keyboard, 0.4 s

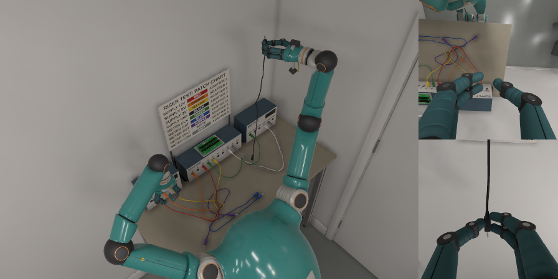R 165 659 1066, -75 8 66, -66 0 -75, 6, tips 0 -13 144, 12 10 146, -12 9 146. L -245 1083 687, -4 100 4, -78 0 -62, 16, tips 0 17 145, 12 -16 146, -12 -17 147. Base. Camera 2305, -6 74 68, 100 8 0

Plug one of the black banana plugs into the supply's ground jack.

R> x6
